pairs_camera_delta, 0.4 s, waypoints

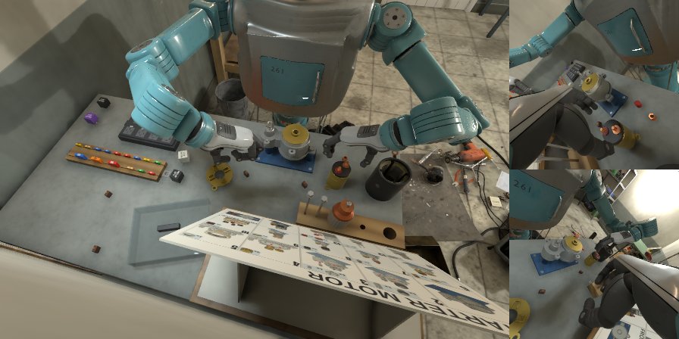R -37 -20 570, 4 52 85, 99 -15 5, 19, tips 17 23 107, 17 70 108, 6 44 74. L 236 -31 636, 4 52 85, 90 36 -26, 68, tips 15 -5 124, 24 -89 126, 6 -89 125. Base. Camera 668, -4 -52 -85

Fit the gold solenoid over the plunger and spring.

R: position x=+0 y=+0 z=+0 grip=+1 thumb thumb_x=+0 thumb_y=+0 thumb_z=+0 index index_x=+0 index_y=+0 index_z=+0 middle middle_x=+0 middle_y=+0 middle_z=+0 | L: position x=+1 y=+21 z=+35 rotation rx=-0.1 ry=-0.2 rz=+0.4 grip=-6 thumb thumb_x=+0 thumb_y=-5 thumb_z=+0 index index_x=+0 index_y=+4 index_z=+0 middle middle_x=+0 middle_y=+5 middle_z=+0
